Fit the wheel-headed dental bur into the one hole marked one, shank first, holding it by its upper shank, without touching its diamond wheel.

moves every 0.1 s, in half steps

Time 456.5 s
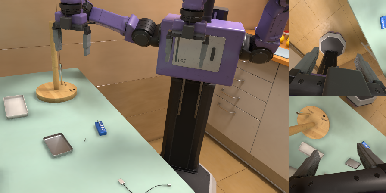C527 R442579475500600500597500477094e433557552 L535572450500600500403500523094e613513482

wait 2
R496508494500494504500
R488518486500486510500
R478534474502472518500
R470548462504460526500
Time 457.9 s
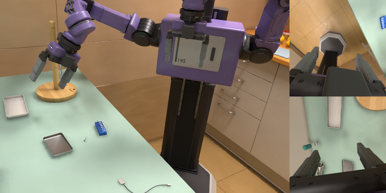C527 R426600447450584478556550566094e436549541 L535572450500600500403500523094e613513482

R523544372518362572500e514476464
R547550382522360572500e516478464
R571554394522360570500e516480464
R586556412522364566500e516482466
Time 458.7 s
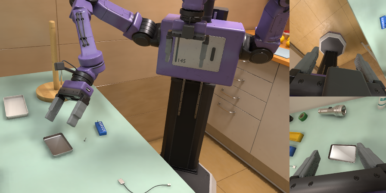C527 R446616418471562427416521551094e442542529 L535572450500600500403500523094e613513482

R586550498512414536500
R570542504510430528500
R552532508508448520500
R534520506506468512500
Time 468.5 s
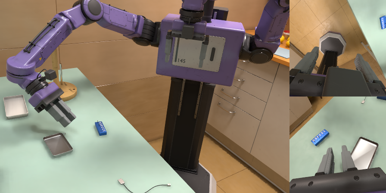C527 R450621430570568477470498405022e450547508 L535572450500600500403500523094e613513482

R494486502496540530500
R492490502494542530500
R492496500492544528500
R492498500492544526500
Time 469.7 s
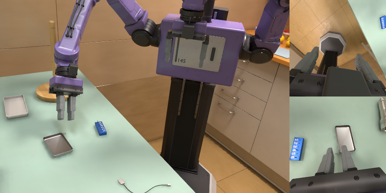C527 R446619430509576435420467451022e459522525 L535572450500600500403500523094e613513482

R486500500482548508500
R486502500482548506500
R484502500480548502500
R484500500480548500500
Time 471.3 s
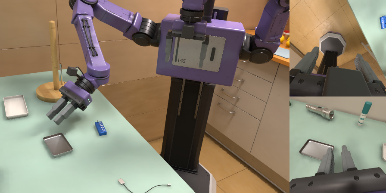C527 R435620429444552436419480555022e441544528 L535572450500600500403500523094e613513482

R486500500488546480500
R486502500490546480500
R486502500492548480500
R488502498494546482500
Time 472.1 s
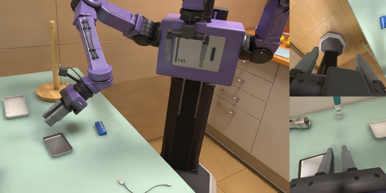C527 R431621429429561465455499590022e446544515 L535572450500600500403500523094e613513482

R494526500502540488500
R498534500502526492500
R500536500
R502532500
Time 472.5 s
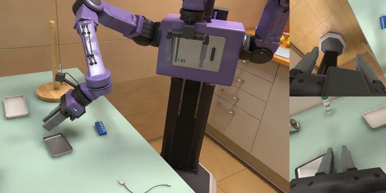C527 R430626429427565479472500596022e449547509 L535572450500600500403500523094e613513482

R502524496
R504516494
R506508490
R508502490
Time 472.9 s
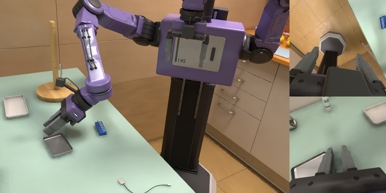C527 R430629428427565479472500596022e450548507 L535572450500600500403500523094e613513482

R506500492
R504500496
R502500498
hold
hold
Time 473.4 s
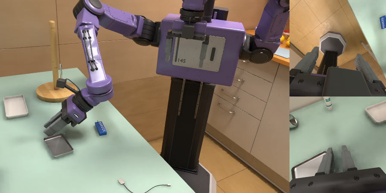C527 R431629427427565479472500596022e450548506 L535572450500600500403500523094e613513482

R504500494
R510500488
R514500482
R514500480
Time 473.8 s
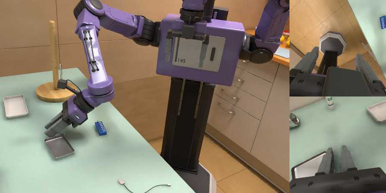C527 R433629425427565479472500596022e451549505 L535572450500600500403500523094e613513482

R512500482
R512498486
R512492494
R514484502
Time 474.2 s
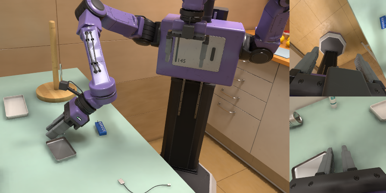C527 R434629423427565479472500596022e453549503 L535572450500600500403500523094e613513482

R520478512
R526476520
R530482526
R530488524
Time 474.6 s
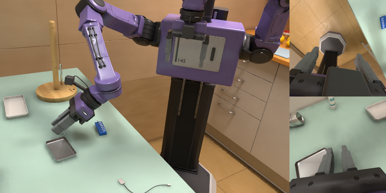C527 R438625426427565479472500596022e453546504 L535572450500600500403500523094e613513482

R522496518
R514498510
hold
hold
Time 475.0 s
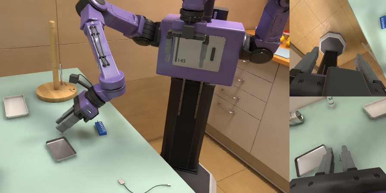C527 R441625428427565479472500596022e453545505 L535572450500600500403500523094e613513482

hold
R500510502500498500500
R500520502500496500500
R500526502
R500524500
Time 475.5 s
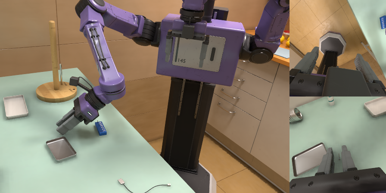C527 R441628428427565478471500596022e453546505 L535572450500600500403500523094e613513482

R500520500
R500514500
R500510500
hold
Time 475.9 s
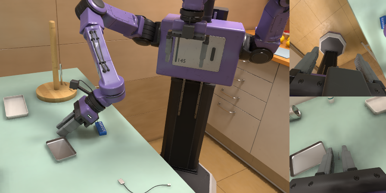C527 R441630428427565478471500596023e453547504 L535572450500600500403500523094e613513482

hold
hold
R500504500500500500477
hold
hold
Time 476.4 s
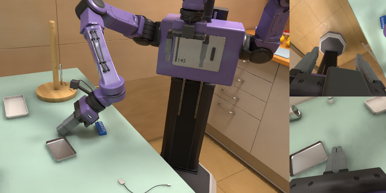C527 R441630428427565477471500596001e453547504 L535572450500600500403500523094e613513482

hold
hold
hold
R498498500
R498494500
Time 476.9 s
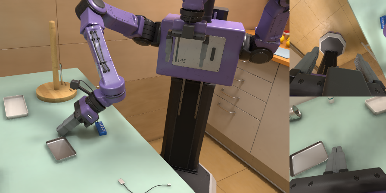C527 R441630428427565477470500596000e453547504 L535572450500600500403500523094e613513482

R500484500
R502474500502500498500
R508464502506500486500
R514458502510500472500
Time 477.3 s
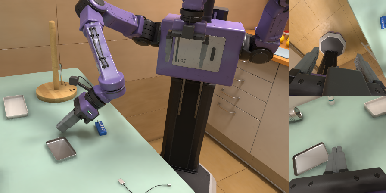C527 R441626428429568479470499596000e453546505 L535572450500600500403500523094e613513482

R520458502514500462500
R524464502516498456500
R530474502518498454500
R534482502518496454500
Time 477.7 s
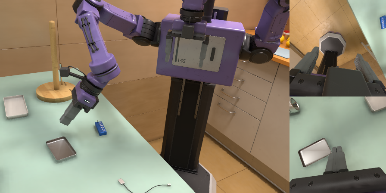C527 R445621428447584485470498595000e449545510 L535572450500600500403500523094e613513482

R538490504518496454500
R540492504516498454500
R540494504516498454500
R542492504516498454500
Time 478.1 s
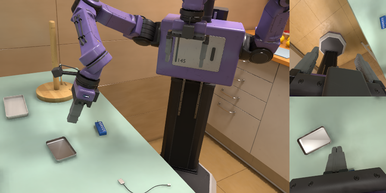C527 R451619429470595493467497595000e447546512 L535572450500600500403500523094e613513482

R542492504516498454500
R544494506516498452500
R544494504516498452500
R544492504516498452500
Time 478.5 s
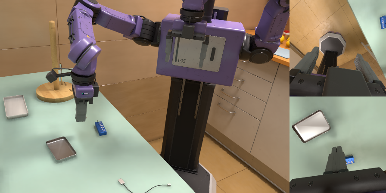C527 R458618430495600502466497594000e447549511 L535572450500600500403500523094e613513482

R542494504516498454500
R542492504516498454500
R540494504516498454500
R538496504516496452500
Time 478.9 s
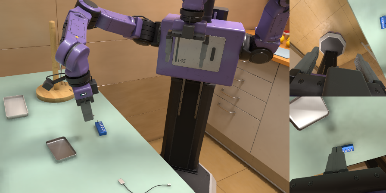C527 R465617431520597511464497593000e447552508 L535572450500600500403500523094e613513482

R534502504514498452500
R532510504514498452500
R528522504514498454500
R524530502514498456500
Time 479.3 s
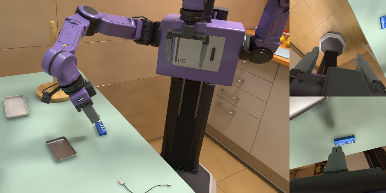C527 R470619431544588519462499592000e448558504 L535572450500600500403500523094e613513482

R516526502510498468500
hold
hold
hold
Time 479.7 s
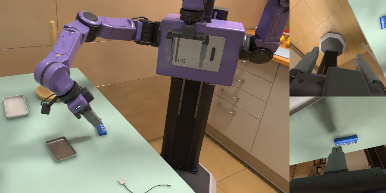C527 R471622431553582523461500592000e449562501 L535572450500600500403500523094e613513482

hold
hold
R500520500
R502536502
